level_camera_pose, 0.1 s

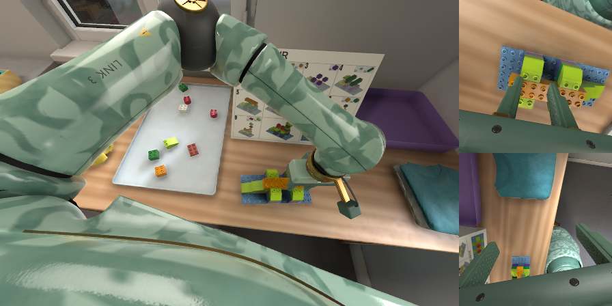R 558 151 72, 0 100 0, 24 0 -97, 110. L 190 413 125, 1 100 -1, -100 1 0, 35. Base. Camera 507, 0 87 49, 100 0 0
R639538268500600500524500403110 L548603281501600499400501500035 B500500500

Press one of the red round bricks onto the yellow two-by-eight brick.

L540600289501600499400501504039
